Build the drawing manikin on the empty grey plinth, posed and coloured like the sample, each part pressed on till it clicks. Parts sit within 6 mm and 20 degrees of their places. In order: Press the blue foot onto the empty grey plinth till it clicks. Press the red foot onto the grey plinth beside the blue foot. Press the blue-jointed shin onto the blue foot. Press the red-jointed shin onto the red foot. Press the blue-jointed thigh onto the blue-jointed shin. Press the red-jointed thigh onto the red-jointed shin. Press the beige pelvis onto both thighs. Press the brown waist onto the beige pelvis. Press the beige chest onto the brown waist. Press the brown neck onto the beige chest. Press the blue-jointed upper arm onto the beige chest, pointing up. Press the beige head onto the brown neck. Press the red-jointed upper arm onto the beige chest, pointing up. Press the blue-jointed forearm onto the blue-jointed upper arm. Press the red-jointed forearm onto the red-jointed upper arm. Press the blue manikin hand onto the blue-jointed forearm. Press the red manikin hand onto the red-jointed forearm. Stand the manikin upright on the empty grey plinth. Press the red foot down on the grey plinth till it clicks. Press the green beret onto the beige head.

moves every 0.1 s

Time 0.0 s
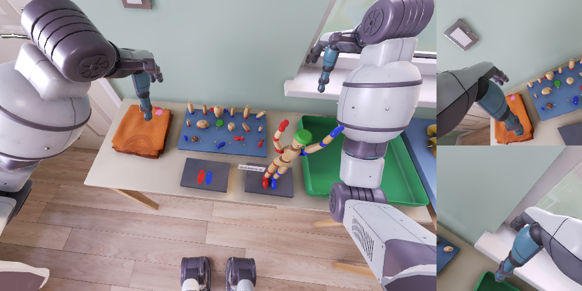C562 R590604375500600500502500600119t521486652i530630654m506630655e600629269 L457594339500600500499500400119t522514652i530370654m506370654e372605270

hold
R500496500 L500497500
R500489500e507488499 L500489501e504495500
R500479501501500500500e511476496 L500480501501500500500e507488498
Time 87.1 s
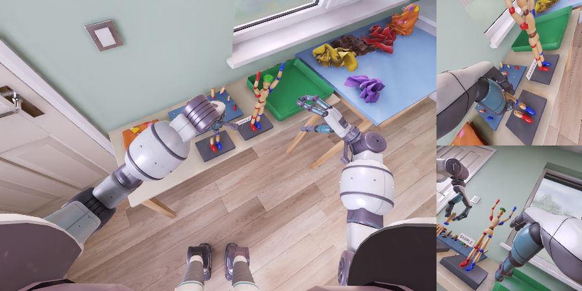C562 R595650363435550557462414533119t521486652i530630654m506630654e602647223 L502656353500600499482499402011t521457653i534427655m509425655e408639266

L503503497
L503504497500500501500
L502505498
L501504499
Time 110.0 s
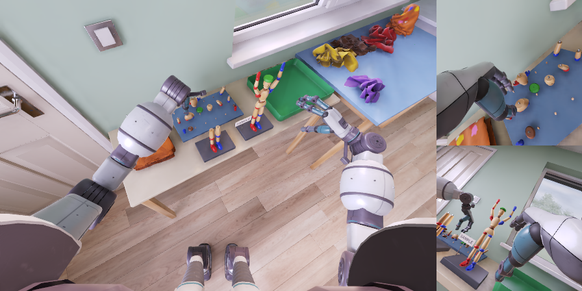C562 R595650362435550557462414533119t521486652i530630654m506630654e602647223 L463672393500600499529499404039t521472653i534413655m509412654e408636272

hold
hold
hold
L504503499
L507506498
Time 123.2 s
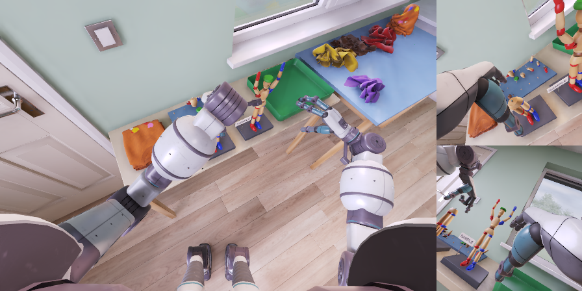C562 R595650362435550557462414533119t521486652i530630654m506630654e602647223 L501639351498600502540503409085t521514652i522371653m509446594e432645269

Li500499500
hold
hold
hold
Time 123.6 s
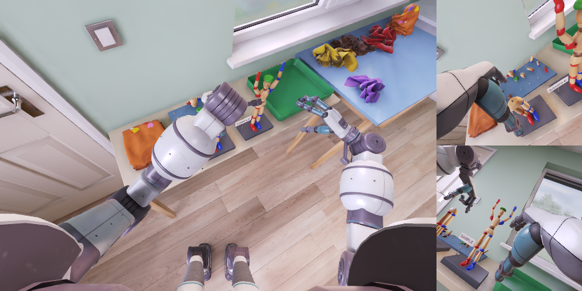C562 R595650362435550557462414533119t521486652i530630654m506630654e602647223 L501639351498600502540503409086t521514652i522370653m508445593e432645269

L495504501500503500500t500493502i500502501
L489508503500506500500t500489502i500506502e479498495
L479516506500511499500t500487501i500508502
L472524509499515499500t500489500i500510501
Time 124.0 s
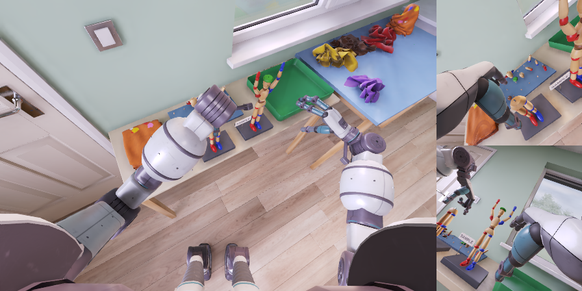C562 R595650362435550557462414533119t521486652i530630654m506630654e602647223 L495644353498600502530502405069t521501654i522378655m508445593e425644267

L468532514499518499500t500491499i500510500
L467536519500519499500t500491500i500510500
L468539523500520499500t500491499i500509500e448484485
L469541525500520498500t501491495i500510498e452482489
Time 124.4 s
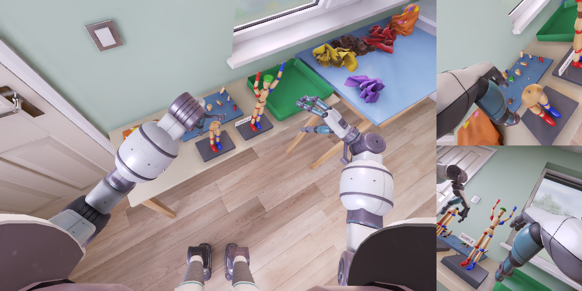C562 R595650362435550557462414533119t521486652i530630654m506630654e602647223 L482659361498600501503501400050t521489653i522392655m508445593e405640261

L470540528500520498500t502489487i500510492e458481494
L472540527500519498500t502490483i501510487e464481497
L474537526500518498500t501494487i502509484
L478534522500516498500t501494493i503508489
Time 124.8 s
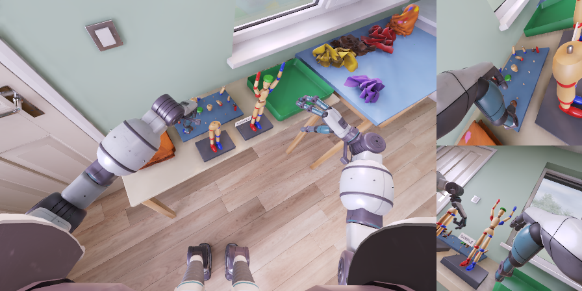C562 R595650362435550557462414533119t521486652i530630654m506630654e602647223 L472674372499600500477499403031t524477635i524407638m508445593e391632261

R500501500 L484527515500512498500t500492497i502509494
L491517509501507499500t501494498i500502502m500500499
L496508504t500503500i500501500m500501500
Lt500502500i500502499m500501500
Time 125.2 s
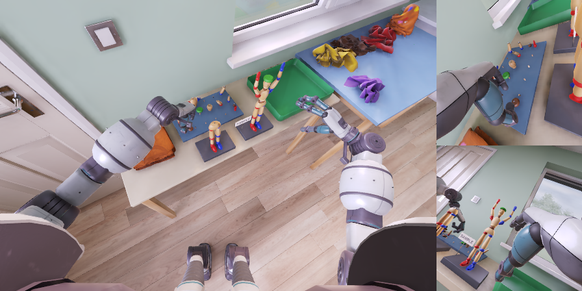C562 R595650362435550557462414533119t521486652i530630654m506630654e602647223 L468681375500600500469500405023t524472633i525411637m508446593e387630262

Lt500498500i500500498m500500501
Li500502499m500499500
Lt500494498i501507497m500500498
Lt500500499i500501500m500500499
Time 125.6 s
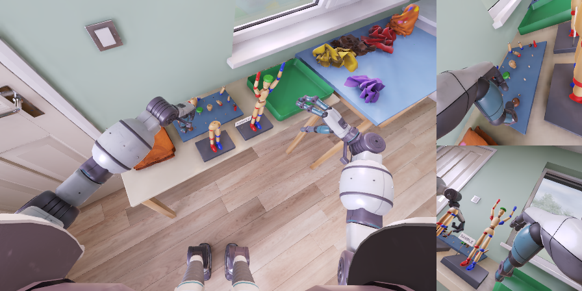C562 R595650362435550557462414533119t521486652i530630654m506630654e602647223 L468681375500600500469500405017t524469632i526417634m508446592e387630261

Lt500498500i500502500
Lt500501501i500497501m500500501
L500501501
L500503501
L500507501
